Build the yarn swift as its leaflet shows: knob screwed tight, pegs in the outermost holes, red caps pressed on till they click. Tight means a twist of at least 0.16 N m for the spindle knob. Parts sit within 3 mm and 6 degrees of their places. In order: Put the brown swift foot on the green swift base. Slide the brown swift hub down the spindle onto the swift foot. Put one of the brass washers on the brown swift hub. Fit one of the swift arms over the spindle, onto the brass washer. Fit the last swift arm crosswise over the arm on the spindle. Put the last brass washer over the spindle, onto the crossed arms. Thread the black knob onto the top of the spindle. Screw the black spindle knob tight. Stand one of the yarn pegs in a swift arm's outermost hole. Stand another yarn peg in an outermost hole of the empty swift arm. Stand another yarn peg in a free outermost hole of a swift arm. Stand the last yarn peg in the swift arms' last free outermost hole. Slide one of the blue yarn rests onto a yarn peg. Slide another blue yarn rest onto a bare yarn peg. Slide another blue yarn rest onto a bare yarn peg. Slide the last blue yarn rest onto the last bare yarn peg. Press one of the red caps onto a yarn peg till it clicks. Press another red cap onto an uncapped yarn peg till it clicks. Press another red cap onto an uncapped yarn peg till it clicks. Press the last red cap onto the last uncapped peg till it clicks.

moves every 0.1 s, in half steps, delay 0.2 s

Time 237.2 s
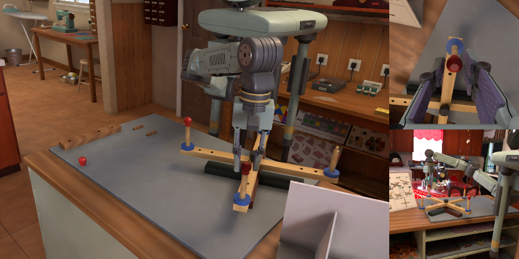C524 R532594411500600500401500517034e503560492

hold
hold
R500498500
R500484500
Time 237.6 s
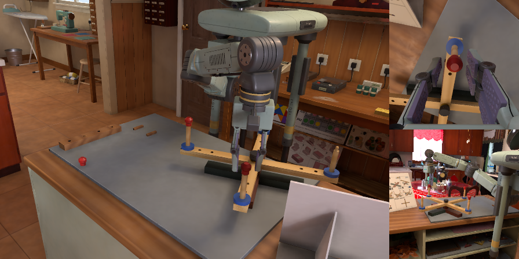C524 R532594411500600500401500517038e503560492

R497468501500500500505
R491462505
R481468510
R461478521
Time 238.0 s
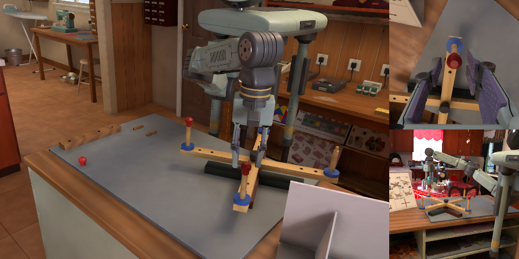C524 R531590411500600500401500517038e505558492

R444490531
R425502541
R412512546
R408518551
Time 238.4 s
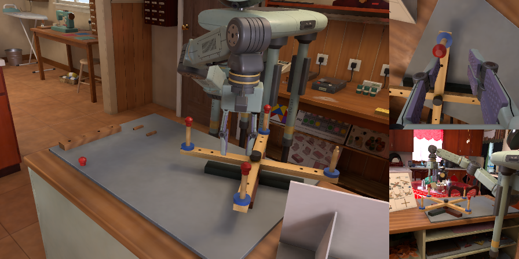C524 R524585416500600500401500517043e498556497

R408520551
R409522549
R409524549
R409526549
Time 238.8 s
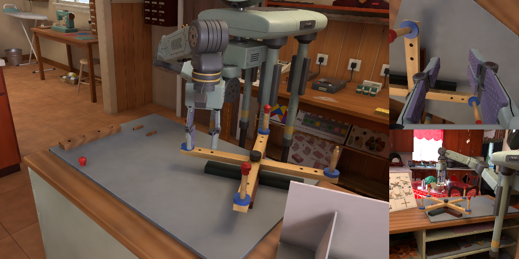C524 R504589426500600499401500517043e479555509

R409524549
R408524551
R409524549
R406526550
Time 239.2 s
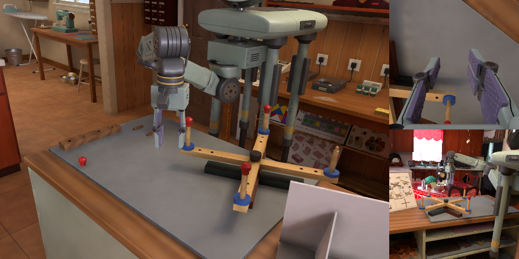C524 R483594437500600500401500517043e465558523

R409524549
R411524550
R407526553
R405524552
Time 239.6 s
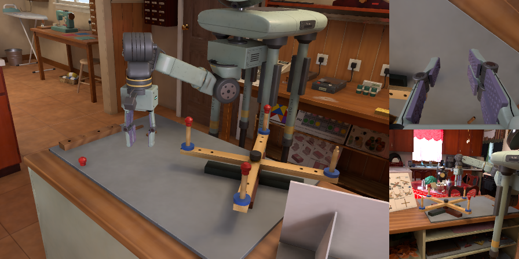C524 R463599448500600500401500517043e456561536

R406524550e477524547
R406526550
R409526549
R411528550
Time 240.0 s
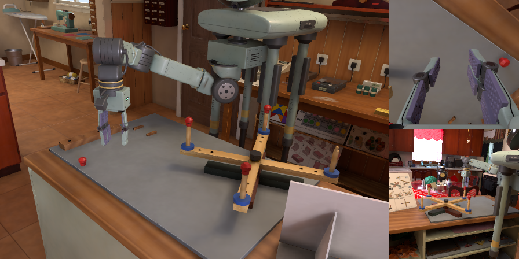C524 R443605460500600500401501517043e450566547

R411532550
R422534542
R440534532
R459532522
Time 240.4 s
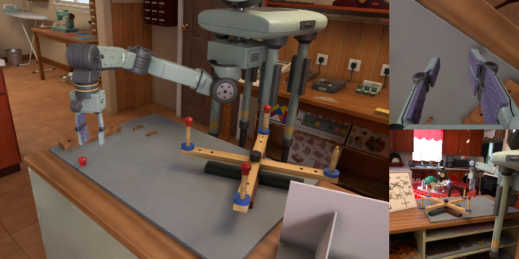C524 R423611471501600500401501517043e446570556

R480524511499500502500
R494512504
hold
hold
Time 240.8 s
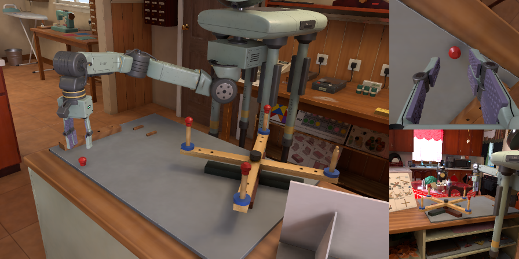C524 R413618476500600500401500517043e445574559

R501518498
R500536500
R500548500
R500548500
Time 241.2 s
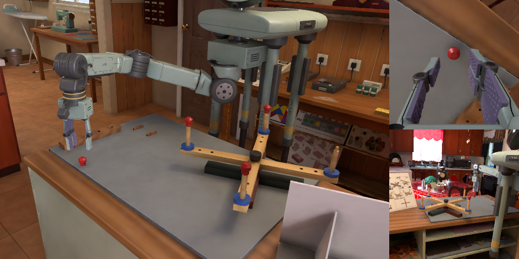C524 R413620476500600500401500517043e444575559

R500536500
R500520500
hold
R500502500
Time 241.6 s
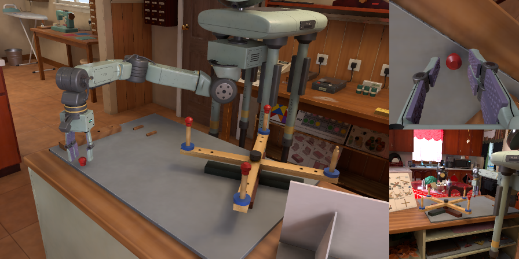C524 R413629476500600500401500517043e443579561

R500500500500500500460
R500500500500500500460
R500500500500500500460
R500500500500500500461
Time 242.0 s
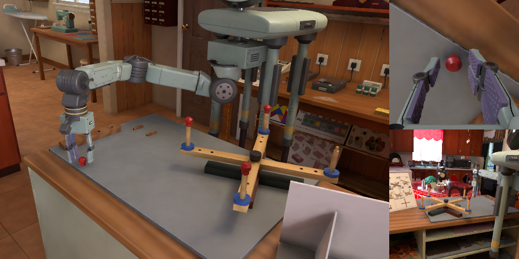C524 R413630476500600500401500517043e443580561

hold
hold
hold
hold
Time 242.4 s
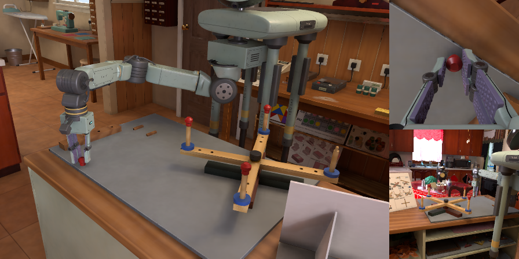C524 R413630476500600500401500517024e443580561

hold
hold
R504486500
R510472497
R526464495500502500500
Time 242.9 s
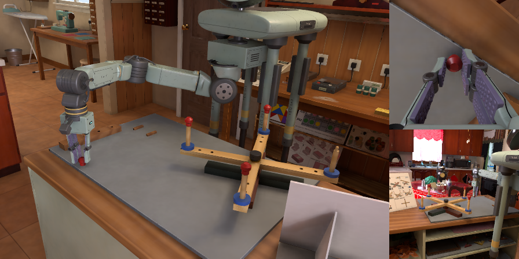C524 R413630476500600500401500517023e443580561

R546462493500504500500
R569464489500506500500
R586466485501508498500
R597470484501508498500
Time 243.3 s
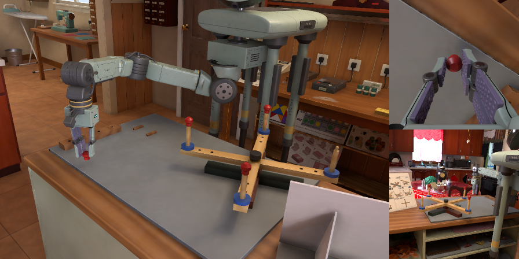C524 R419623475500600500402500519023e444576561

R602472483501508498500
R604476484501508498500
R604478484501508498500
R603478481501510498500
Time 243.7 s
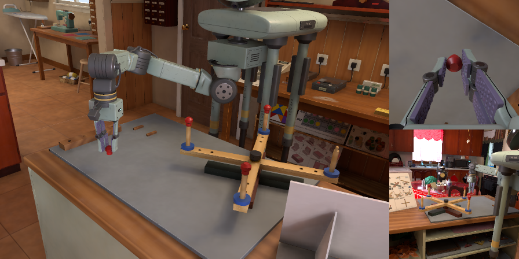C524 R439617472499600500403499525023e446570561

R605478480501510498500
R606478483500508500500
R606478483500508500500e514480465
R602478483499508497500
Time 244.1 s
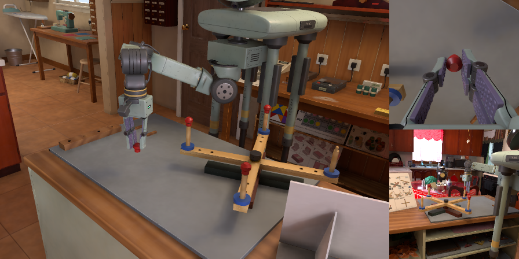C524 R462612468500600500405500531023e448565556

R604480482499510497500
R602480483500510500500e522490446
R603478481501508498500e521502437
R603478481501508498500e527494440
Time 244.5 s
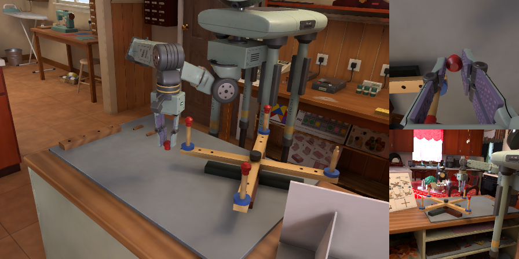C524 R485607464500600500407500538023e452560547

R604478484500508500500e535482441
R604478484500508500500e534498432
R602478483499508497500e539500432
R603480481501510498500e549486438
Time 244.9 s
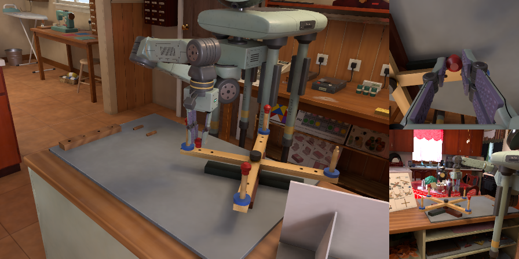C524 R508602460499600500410499544023e459558534

R604478482500510500500e555490434
R606478483498508499500e557504428
R602480483498508499500e562494439
R604480484500508500500e569482446
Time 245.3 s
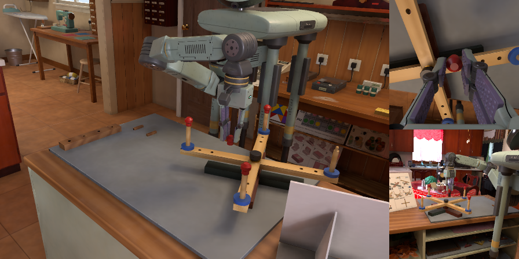C524 R531597457500600501413499550023e469556519

R606478483500508500500e575492442
R603480481498510499500e576506440
R602480483499510497500e581500451
R602480483498508499500e587490462
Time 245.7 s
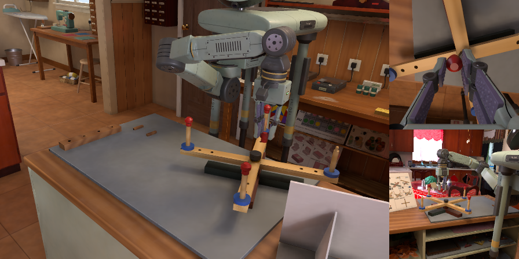C524 R554593453499600501417499555023e485554505

R606478483498508499500
R604482482498508499500
R602486483498508499500
R590494485498508499500
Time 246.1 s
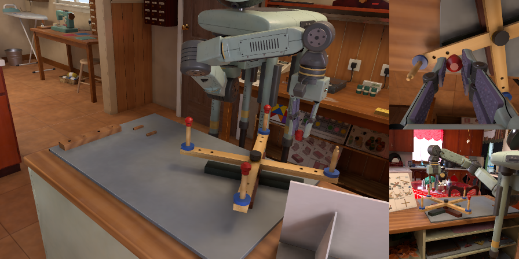C524 R576588449499600501421499561023e504553496

R574502489498506499500
R547512491498504499500
R524516495
R508510497
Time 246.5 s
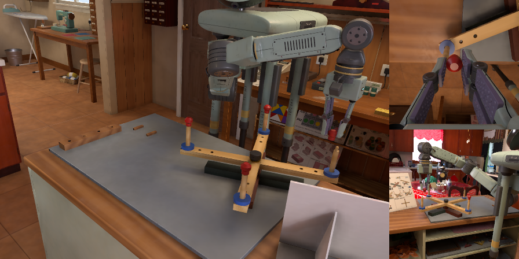C524 R596586446499600501424499565023e524553492

hold
hold
R500506500
R501514503
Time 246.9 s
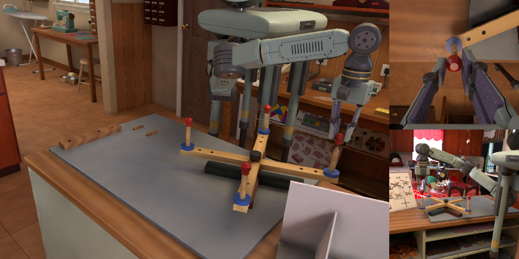C524 R599589445500600500425500566023e526553491

R501520503
R500524500
R500528500
R500528500
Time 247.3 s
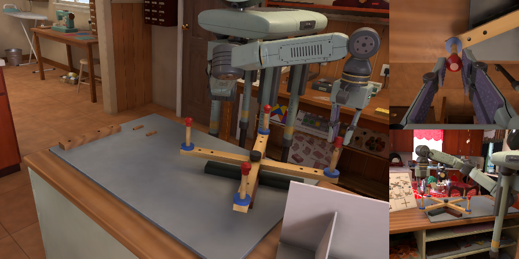C524 R600592446499600500425500566023e525554490

R500522500
R498514499
R498508499
hold
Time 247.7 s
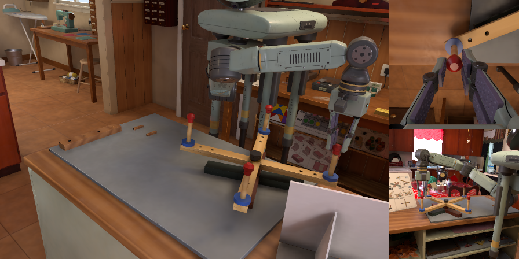C524 R600597446500600500425500566023e524556489

hold
R501492498
R501484498
R500482500
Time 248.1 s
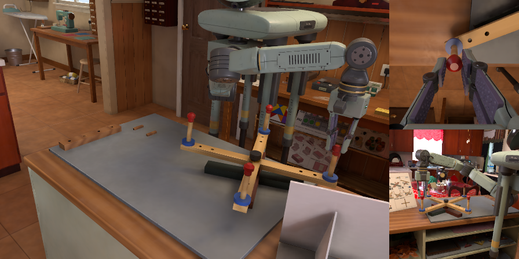C524 R599597445500600500425500566023e523557489

R500486500
hold
R500498500500500500515
hold
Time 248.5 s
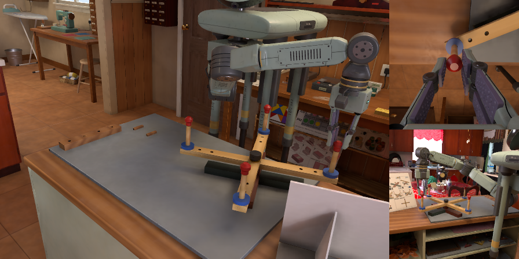C524 R600594445500600500425500566023e524555490

hold
hold
hold
hold
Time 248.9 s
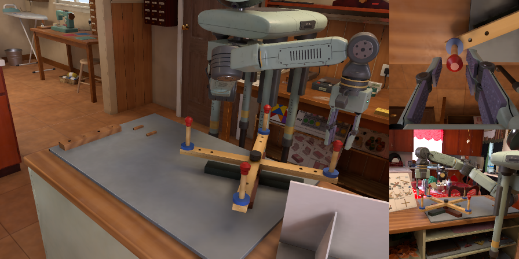C524 R600594445500600500425500566038e525555490

R500498500
R500484500
R500470500500500500540
R498462506500500500540
R494462515500500500540
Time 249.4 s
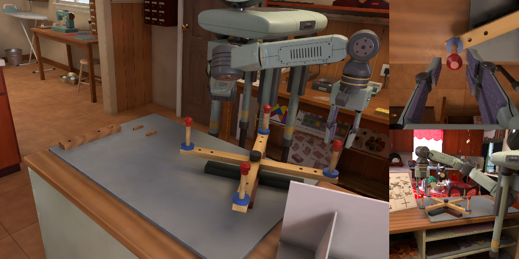C524 R599592445500600500425500566038e525555490

R484466528
R476470544e462486513
R466478562e446504504
R460482572e439506507
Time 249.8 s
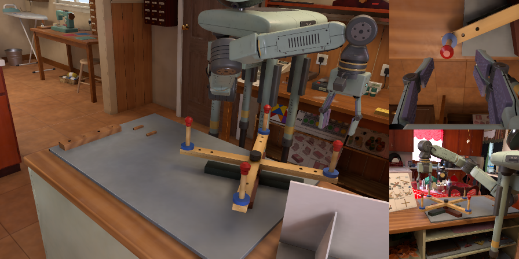C524 R597584450500600500425500566067e524551493

R461488568
R467492560
R476496542
R486498524
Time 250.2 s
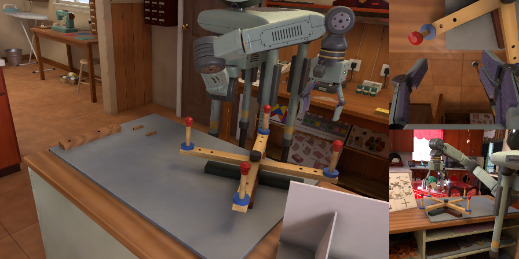C524 R589580464500600499425501566080e511550495

R493500512
hold
hold
hold
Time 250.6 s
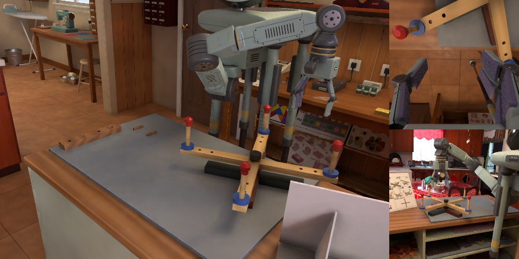C524 R586580469500600499425500566080e506549497

hold
hold
hold
hold
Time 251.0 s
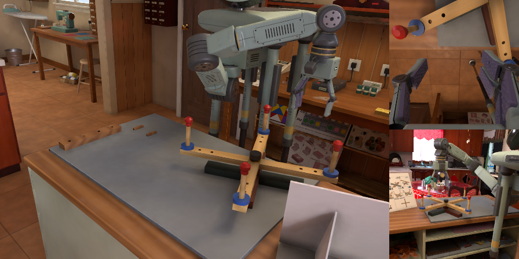C524 R586580469500600500425500566080e506549497

hold
hold
hold
hold
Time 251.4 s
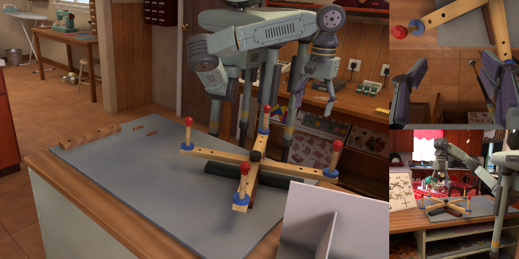C524 R586580469500600500425500566080e506549497

done
